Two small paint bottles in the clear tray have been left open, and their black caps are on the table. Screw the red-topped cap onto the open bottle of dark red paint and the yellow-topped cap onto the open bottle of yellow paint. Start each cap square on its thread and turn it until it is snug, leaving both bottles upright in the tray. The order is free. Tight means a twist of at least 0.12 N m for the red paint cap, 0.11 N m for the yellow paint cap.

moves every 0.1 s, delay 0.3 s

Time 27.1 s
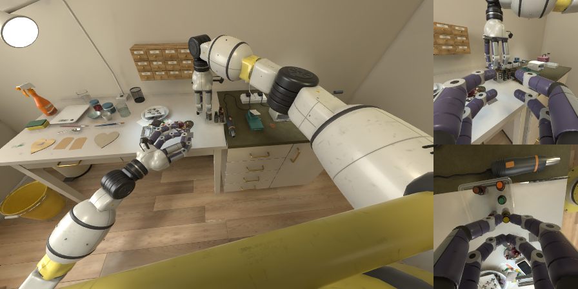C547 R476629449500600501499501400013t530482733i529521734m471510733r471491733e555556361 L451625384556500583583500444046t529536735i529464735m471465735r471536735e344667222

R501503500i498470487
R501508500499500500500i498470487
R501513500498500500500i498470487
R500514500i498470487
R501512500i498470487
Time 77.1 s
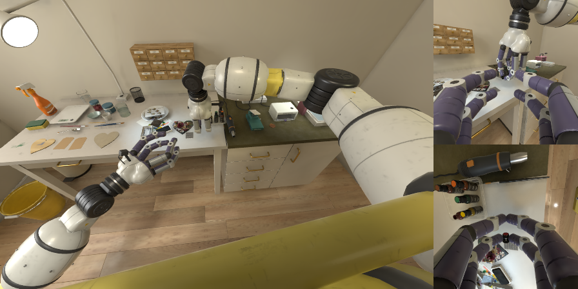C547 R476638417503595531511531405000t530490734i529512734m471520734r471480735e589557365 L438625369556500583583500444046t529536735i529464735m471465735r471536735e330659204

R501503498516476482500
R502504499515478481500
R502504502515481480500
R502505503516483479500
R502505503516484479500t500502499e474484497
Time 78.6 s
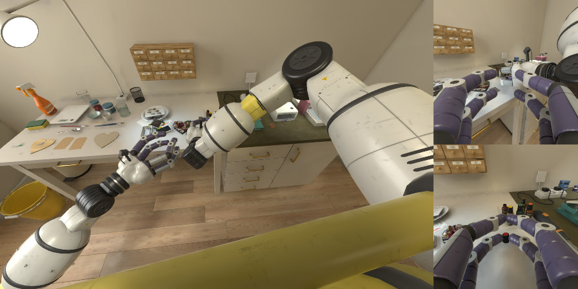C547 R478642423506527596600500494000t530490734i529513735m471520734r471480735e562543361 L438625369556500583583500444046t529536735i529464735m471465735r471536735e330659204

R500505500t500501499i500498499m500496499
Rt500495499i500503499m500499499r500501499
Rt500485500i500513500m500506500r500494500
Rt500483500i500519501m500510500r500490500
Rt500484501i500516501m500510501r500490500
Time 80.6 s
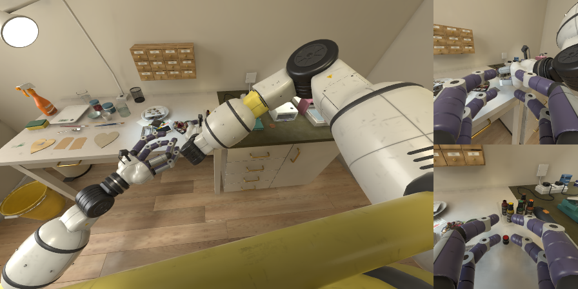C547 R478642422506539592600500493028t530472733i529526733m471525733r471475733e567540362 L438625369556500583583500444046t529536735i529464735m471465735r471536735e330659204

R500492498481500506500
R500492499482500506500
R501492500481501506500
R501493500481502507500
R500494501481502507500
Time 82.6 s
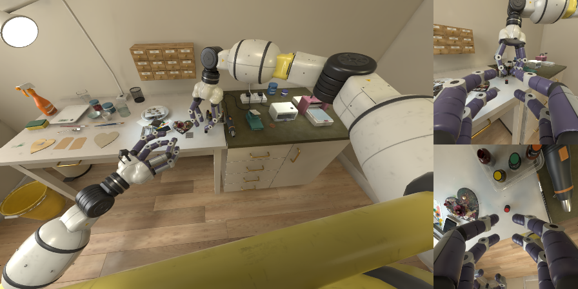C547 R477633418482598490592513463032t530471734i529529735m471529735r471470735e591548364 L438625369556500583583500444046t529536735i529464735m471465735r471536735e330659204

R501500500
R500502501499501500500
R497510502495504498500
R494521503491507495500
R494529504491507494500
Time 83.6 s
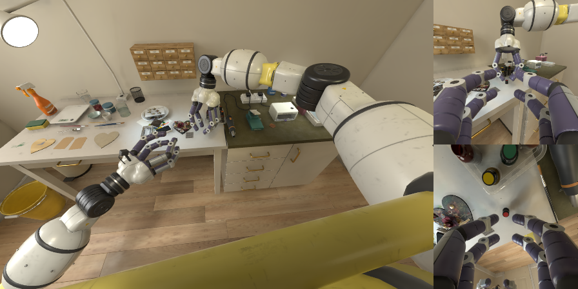C547 R475644419487596477588501452032t530471734i529529735m471529735r471470735e578556365 L438625369556500583583500444046t529536735i529464735m471465735r471536735e330659205

R500503500t500505500i500495500m500495500r500505500
Rt500505500i500495500m500495500r500505500
Rt500505500i500495500m500495500r500505500
Rt500499500i500500499m500495500r500505500
R500500500m500495500r500505500
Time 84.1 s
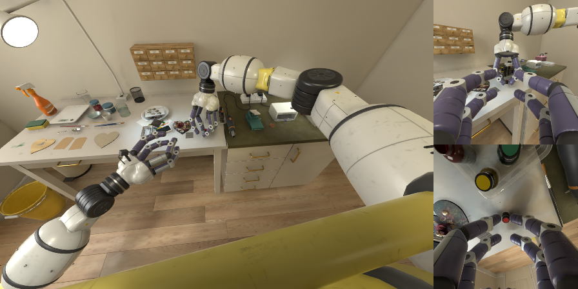C547 R475650419488597477587500451020t530478734i529523735m471523735r471476735e577558365 L438625369556500583583500444046t529536735i529464735m471465735r471536735e330659204

Rm500495500r500505500
Rm500495500r500506500
Ri500501501m500495500r500506500
Rm500495500r500505500
Rt500508497i500490496m500490495r500510495
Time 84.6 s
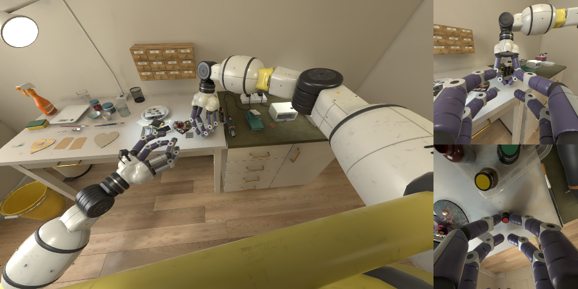C547 R475650419488597477587500451018t530478735i529522734m471516735r471484735e577558365 L438625369556500583583500444046t529536735i529464735m471465735r471536735e330659204

Rt500516494i500478491m500479490r500520490
Rt500521491i500471487m500472485r500528485
R500498500
R500489500
R500478502500502500500e501484499
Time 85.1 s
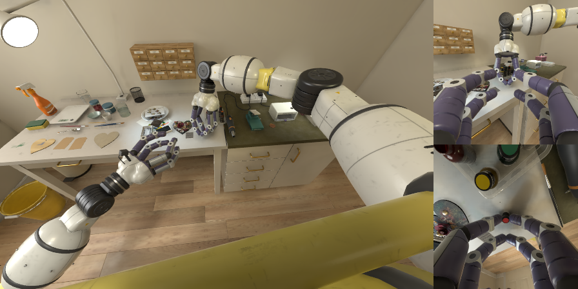C547 R475650419488597477587500451014t530481734i529520733m471510734r471490734e577558365 L438625369556500583583500444046t529536735i529464735m471465735r471536735e330659205

R498467507501513500500e506477499
R495462513502526499500
R495466520502534499500
R495474525502536500500
R496481531502536500500
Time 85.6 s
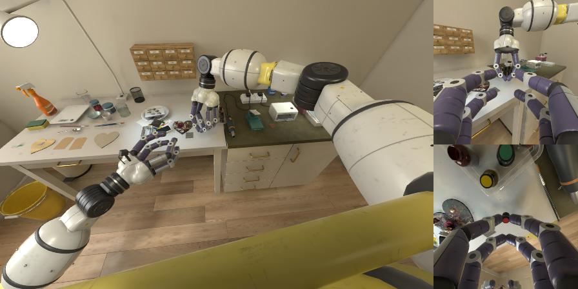C547 R474641420486597479583500445013t530482734i529520733m471510733r471490734e578553364 L438625369556500583583500444046t529536735i529464735m471465735r471536735e330659205

R496485536503537500500
R496487542504537501500
R498492545505536501500
R499496546505532501500
R499498542505526501500
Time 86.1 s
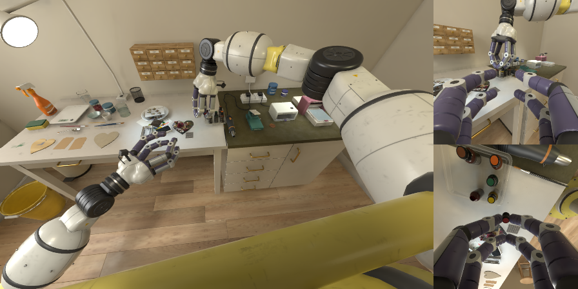C547 R471627436479598495530502405013t530482734i529520733m471510733r471490734e579543363 L438625369556500583583500444046t529536735i529464735m471465735r471536735e330659204

R500501535504520501500
R500503525503513500500
R499503513503506500500
R499501504
hold
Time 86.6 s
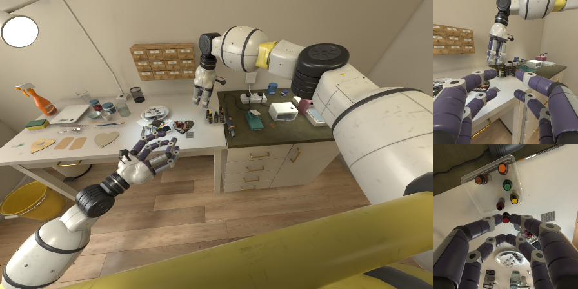C547 R471625458479597511476505403013t530482734i529520733m471510733r471490734e568543362 L438625369556500583583500444046t529536735i529464735m471465735r471536735e330659204

hold
R503502502499500504500
R508503503496500508500
R511505504495500510500
R509505503494500511500
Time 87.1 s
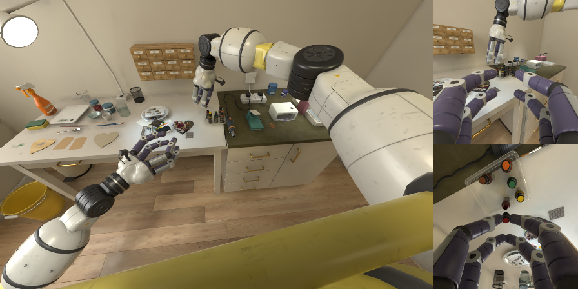C547 R471626462480597514471508405013t530482734i529520733m471510733r471490734e566543362 L438625369556500583583500444046t529536735i529464735m471465735r471536735e330659204

R508504503494500511500
R508504503494500511500
R509505503495500510500
R508505503495500510500
R504506501
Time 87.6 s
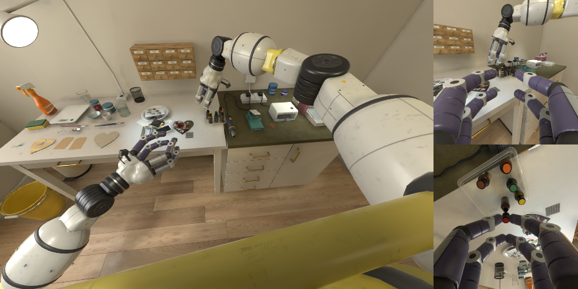C547 R474627463464593506470495405013t530482734i529520733m471510733r471490734e575549364 L438625369556500583583500444046t529536735i529464735m471465735r471536735e330659205

R501507500500500501500
R498506499
R499503500
R500503501500500499500
R499502500
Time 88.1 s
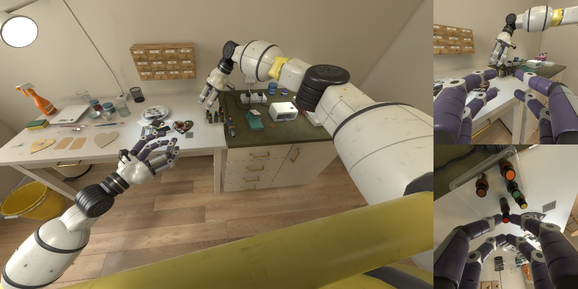C547 R476630464453588500472485405013t530482734i529520733m471510733r471490734e580556365 L438625369556500583583500444046t529536735i529464735m471465735r471536735e330659204

R498501499
R498501499
hold
R499502499
R500503500
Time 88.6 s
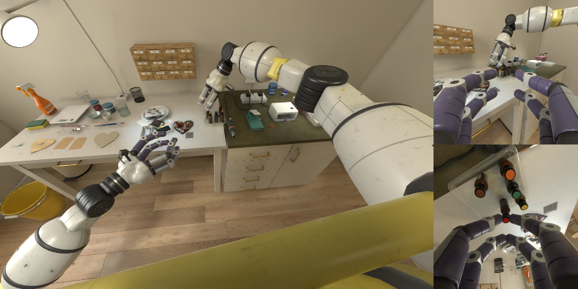C547 R476631464454589500472485405013t530482734i529520733m471510733r471490734e579556365 L438625369556500583583500444046t529536735i529464735m471465735r471536735e330659205

R500503500500500499500
R497502499503500494500
R495502498506500488500
R493501497507500485500
R494503497506500486500
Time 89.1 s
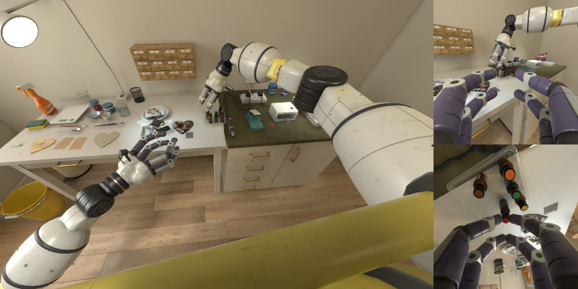C547 R475632463454589500472485405013t530482734i529520733m471510733r471490734e578557365 L438625369556500583583500444046t529536735i529464735m471465735r471536735e330659204

R496503498504500490500
R498503499502500495500
R500502500501500498500
hold
hold
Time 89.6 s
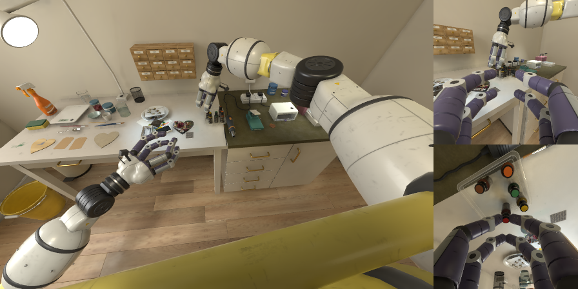C547 R474634463474596509470501405013t530482733i529520733m471510733r471490734e570550364 L438625369556500583583500444046t529536735i529464735m471465735r471536735e330659205

hold
R500503500
R500505500500501500500i500473489
R500505501500507500500
R500505502500513500500
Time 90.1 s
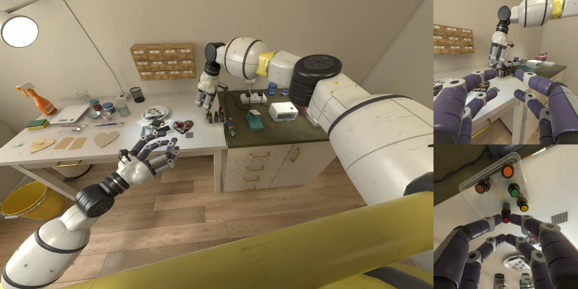C547 R474634463476596510470503405013t530482733i529520733m471510733r471490734e570549363 L438625369556500583583500444046t529536735i529464735m471465735r471536735e330659205

R501505503500520500500e504491499
R502505504500525501500
R502504504500529501500
R503505505500532501500
R503505504500533500500
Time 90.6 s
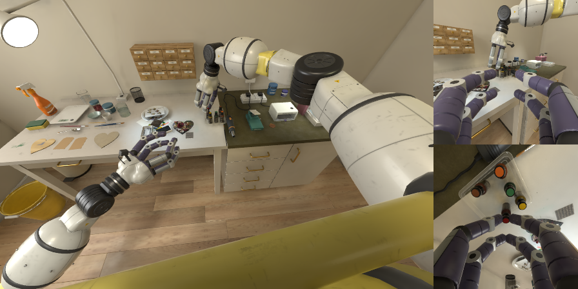C547 R474634464479597515453503412012t529482733i529520733m471510733r471490734e570547363 L438625369556500583583500444046t529536735i529464735m471465735r471536735e330659205

R504504503501533500500
R504505503501532500500
R505505502500532500500
R504505502500529500500
R503505501501525499500
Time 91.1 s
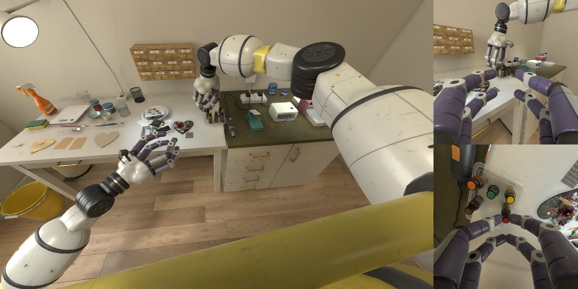C547 R477634466490597524412503452012t529482733i529520733m471510733r471490734e567541362 L438625369556500583583500444046t529536735i529464735m471465735r471536735e330659205

R502504500501521499500
R502504500501516499500
R501505500500509500500
hold
hold
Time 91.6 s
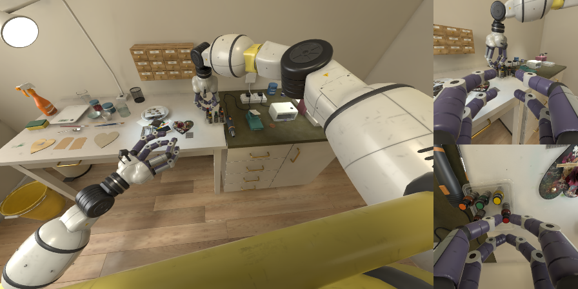C547 R480634467503597526400503502012t529482733i529520733m471510733r471490734e557541360 L438625369556500583583500444046t529536735i529464735m471465735r471536735e330659205

hold
R499494501
R499481501501497500500
R497468500501485500500
R495461498500471500500
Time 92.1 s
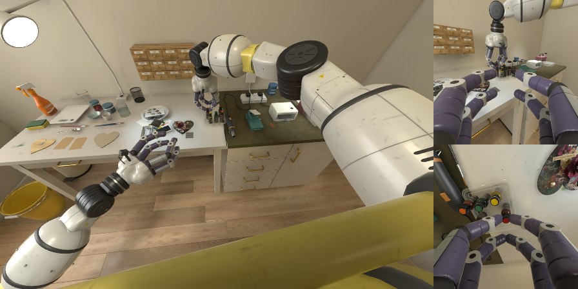C547 R480635467505597525400503509012t529482733i529520733m471510733r471490734e555541360 L438625369556500583583500444046t529536735i529464735m471465735r471536735e330659205

R494464496500461500500
R494471495499457501500
R495477493499456501500
R495480492499457501500
R496484489499458501500
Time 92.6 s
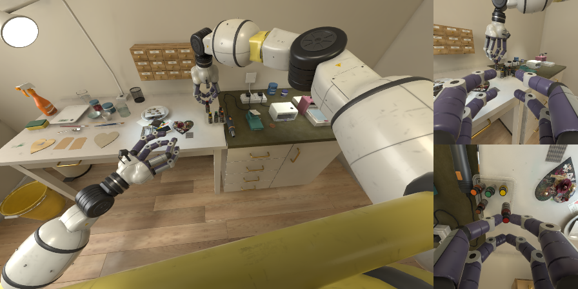C547 R478621467498596527402504480013t530482733i529520733m471510733r471490734e563533360 L438625369556500583583500444046t529536735i529464735m471465735r471536735e330659205

R497486488499458501500
R500489487500458501500
R500490485500458501500
R501490483501456501500
R503492482501456500500
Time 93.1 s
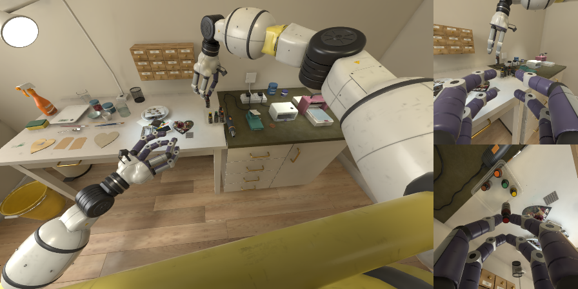C547 R475608461478596515455504411013t530482733i529520733m471510733r471490734e572534361 L438625369556500583583500444046t529536735i529464735m471465735r471536735e330659205

R505494482502457499500
R506495481502456499500
R507496481502456498500 L503500503
R508497482501456498500 L509500510
R509498483501455497500 L516500519
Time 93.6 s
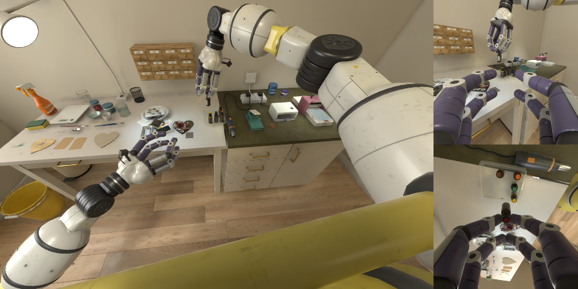C547 R476603451473596498535508407013t530482733i529520733m471510733r471490734e572537362 L438625369556500583583500444046t529536735i529464735m471465735r471536735e330659204

R510499483501456496500 L521500525
R511499483501455495500 L524500527
R512499484501454495500 L525500529
R512500486501454495500 L525500529
R512500488501455495500 L525500529500501500500
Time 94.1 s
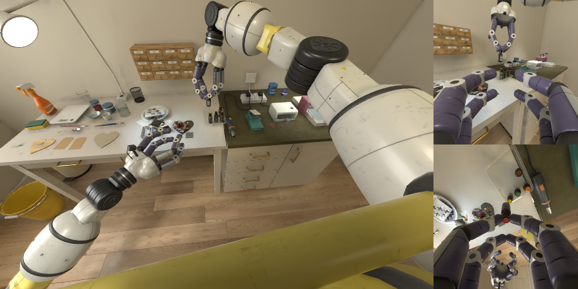C547 R481601441484597483593510465013t530482733i529520733m471510733r471490734e562538360 L444625376556500583583500444046t529536735i529464735m471465735r471536735e336663213

R511500489500454495500 L525500529
R510500490500454495500 L524500529
R509500492499455496500 L525499528
R508500494499455496500 L524499528e524501530
R506500496498455497500 L525501529e523499530
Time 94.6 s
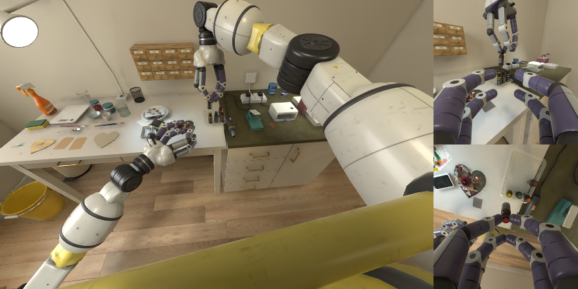C547 R489601434507598481587504550013t530482733i529520733m471510733r471490734e556536359 L458625392558499582582500442046t529536735i529464735m471465735r471536735e349668231

R505500497498455497500e513490500 L525500529499500500500e525499529
R505500499498455498500e518489501 L524500529e526499528
R502501499498455499500 L524500528e526498527
R500502501499456500500 L525500529500500501500t500499500i500502500m500502500r500498500e527497526
R499501502499460501500 L525500528t500495499i500508498m500508498r500492498e527496526
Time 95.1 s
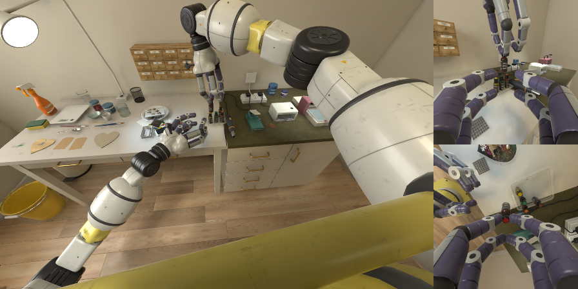C547 R494601432525597495517501599013t530482733i529520733m471510733r471490734e561532359 L471625408558499581581500442046t529536735i529464735m471465735r471536735e362668248

R498500502499466501500 L522501525t500499500i500502500m500502500r500498500
R498501502499474501500 L517501520t500494499i500509498m500508498r500491498
R498501502499482501500 L512500515t500500501i500498501m500498501r500502501
R499500502500491501500 L506500508
R499500500500498501500
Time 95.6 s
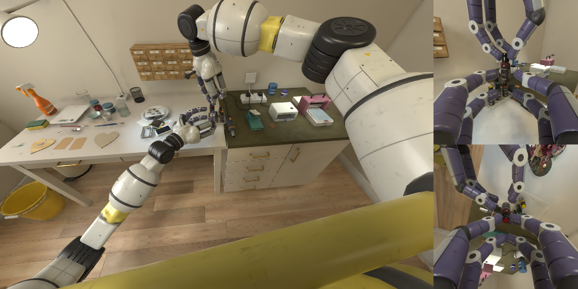C547 R494602433524596513442503581013t530482733i529520733m471510733r471490734e573528360 L484625423559500581581500441038t529533734i529469734m471469734r471531734e373665263

Lt500501500
L500500499
hold
hold
R500500500
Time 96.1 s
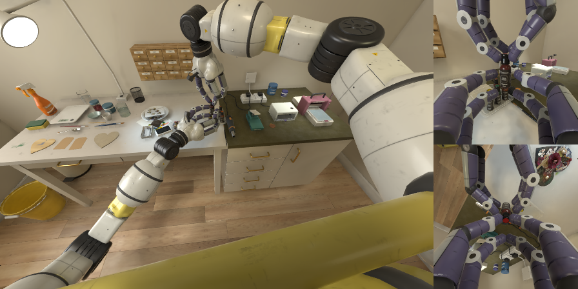C547 R493602434520596517429503570013t530482733i529520733m471510733r471490734e577528360 L487625427558500581581500442039t529532735i529468735m471468735r471533735e377664266

hold
hold
hold
hold
hold
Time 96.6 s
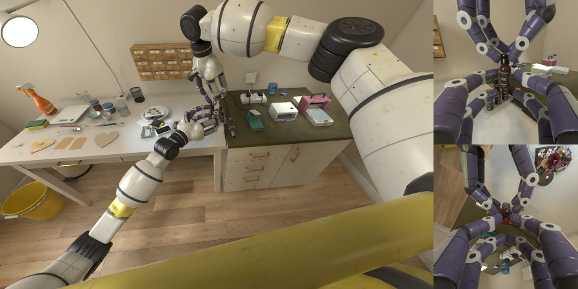C547 R493602434520596517429503570013t530482733i529520733m471510733r471490734e577528360 L487625427558500581581500442040t529533735i529468735m471468735r471533735e378664266

hold
hold
hold
hold
hold
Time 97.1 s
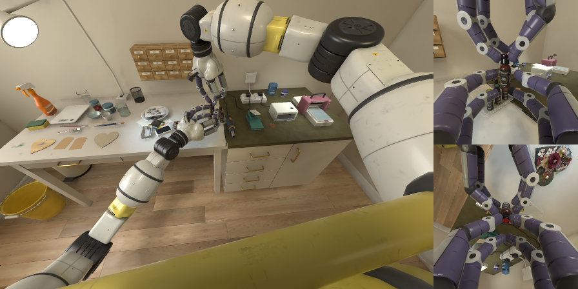C547 R493602434520596517429503570013t530482733i529520733m471510733r471490734e577528360 L487625427558500581581500442040t529533735i529468735m471468735r471533735e378664266

hold
hold
hold
hold
hold
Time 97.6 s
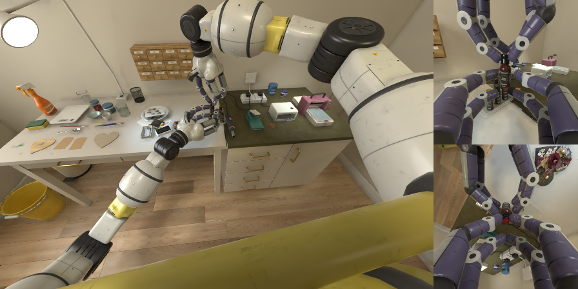C547 R493602434520596517429503570013t530482733i529520733m471510733r471490734e577528360 L487625427558500581581500442040t529533735i529468735m471468735r471533735e378664266

hold
hold
hold
hold
hold
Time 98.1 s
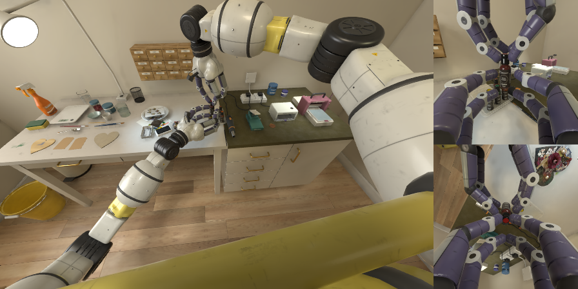C547 R493602434520596517429503570013t530482733i529520733m471510733r471490734e577528360 L487625427558500581581500442040t529533735i529468735m471468735r471533735e378664266

hold
hold
hold
hold
hold
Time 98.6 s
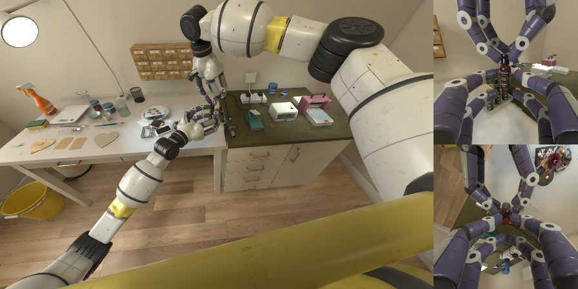C547 R493602434520596517429503570013t530482733i529520733m471510733r471490734e577528360 L487625427558500581581500442040t529533735i529468735m471468735r471533735e378664266

hold
hold
hold
hold
hold
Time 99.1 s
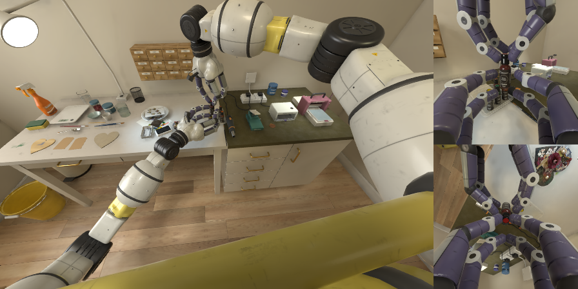C547 R493602434520596517429503570013t530482733i529520733m471510733r471490734e577528360 L487625427558500581581500442040t529533735i529468735m471468735r471533735e378664266

hold
Rt500520491i499472489m500472486r500528486 Lt500494500i500505500m500505500r500495500
Rt500521491i499471488m500471485r500529485
Lt500494500i500505500m500505500r500494500
Lt500494500i500505500m500505500r500495500
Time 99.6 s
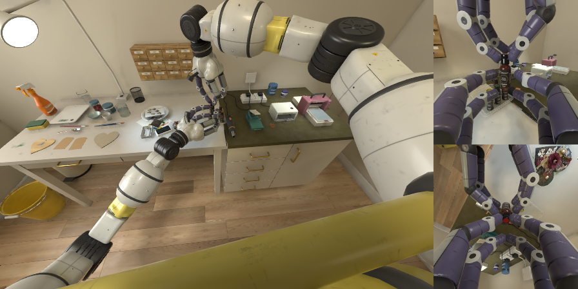C547 R493602434520596517429503570013t530482733i529520733m471510733r471490734e577528360 L487625427558500581581500442040t529533735i529468735m471468735r471533735e378664266

Lt500495500i500505500m500505500r500495500
Lt500494500i500506500m500505500r500495500
Lt500500499i500500499m500505500r500495500
Rt500521490i499471487 Li500500499m500505500r500495500
Lt500500499m500505500r500494500
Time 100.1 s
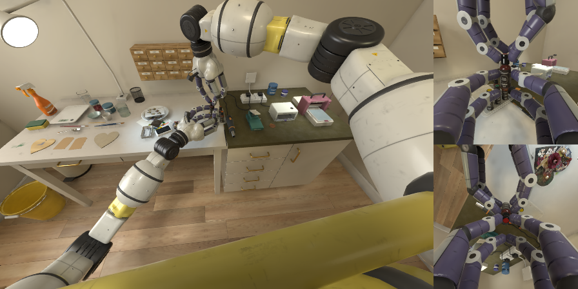C547 R493602434520596517429503570012t530482734i529520734m471510733r471490734e577528360 L487625427558500581581500442024t529524735i529474735m471475735r471525735e378664266

Lm500505500r500494500
Lm500505500r500494500
Lm500505500r500494500
Lm500505500r500494500
Lm500501500r500499500
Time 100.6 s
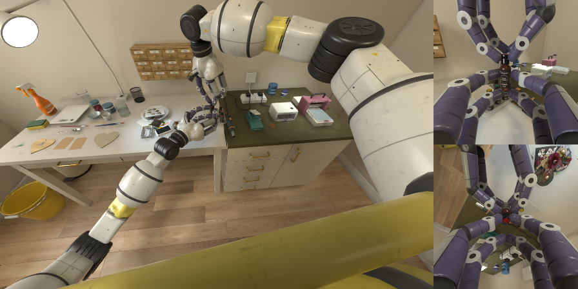C547 R493602434520596517429503570012t530482733i529520734m471510733r471490734e577528360 L487625427558500581581500442025t529524735i529473735m471483735r471517735e378664266

Lt500492497i500513496m500511495r500489495
Lt500483493i500524490m500522488r500478488
R500500500500501500500 Lt500477490i500533485m500531483r500469483
R501500499500509500500 Lt500478491i500532486m500530485
R502500498500519500500 Lm500529485r500471485
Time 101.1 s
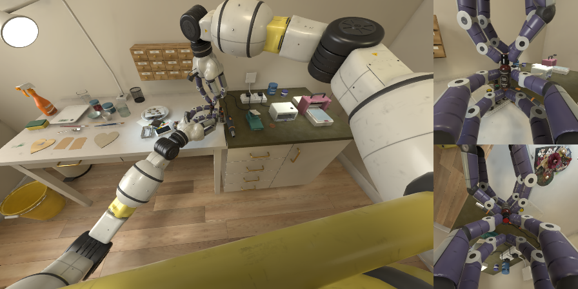C547 R493602434520596517429503570012t530482733i529520734m471510733r471490734e577528360 L487625427558500581581500442023t529523734i529475734m471488734r471510735e378664266

R503500497500528500500i499471487
R503500495500534500500i499471487
R503500494500537499500i499471487
R502500494500538499500i499471487
R501500494500538499500i499471487
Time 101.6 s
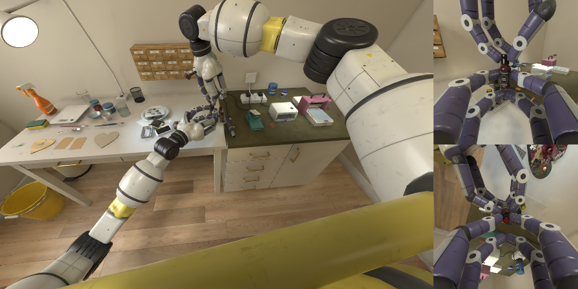C547 R494602433524597511450503586012t530482733i529520734m471510733r471490734e573529360 L487625427558500581581500442020t529521734i529476734m471490733r471509733e378664266

R500500494500538499500i499471487e483497496
R499500494500539500500i499471487e488493496
R498499494501538500500i499471487
R498499494501539500500i499470487
R497500495500539500500i499471487
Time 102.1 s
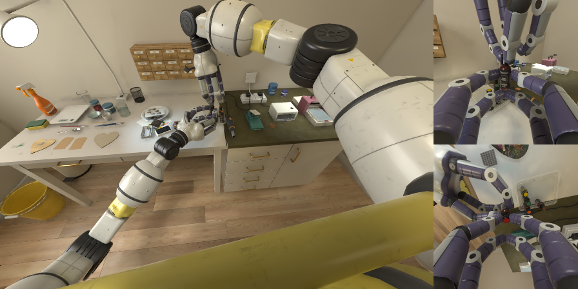C547 R495603428525596492520503598012t529482733i529520734m471510733r471490734e563531359 L487625427558500581581500442020t529521734i529476734m471490733r471509733e378664266

R496500496500538500500i499471487
R496500496500539500500i499470487
R495500497500539501500i499470487
R495500498500539501500i498471487
R495500499500539501500i498471487
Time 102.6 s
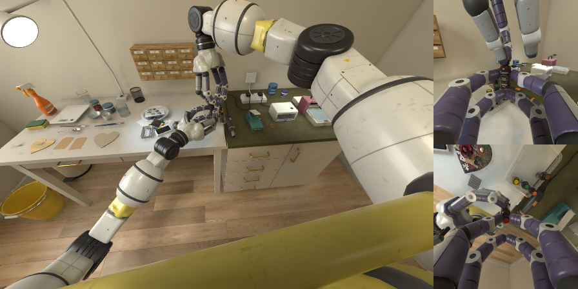C547 R492602425514596477581502559012t529482733i529520734m471510733r471490734e563532359 L488625427558500581581500442020t529521734i529476734m471490733r471509733e378664266

R495500500500539501500i498471487e531495502
R495499500500539501500i498471487
R494499501500539502500i498471487
R495499503500540502500i498471487
R496499504500540502500i498471487e536498500
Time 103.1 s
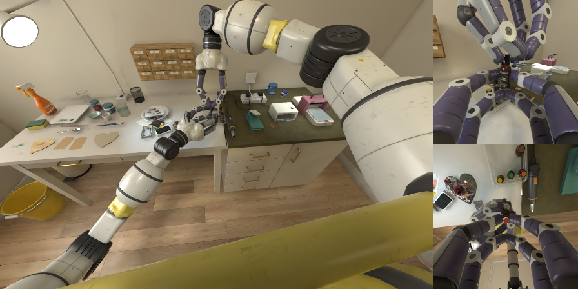C547 R488603423496597474599501489012t529482733i529520734m471510733r471490734e574531361 L488625427558500581581501442020t529522734i529476734m471490733r471509733e377664266

R496499504501539502500i498471487
R496500504501538501500i498471487
R497499505501539501500i498471487
R498499506501539502500i498471487
R499499506501539502500i498471487
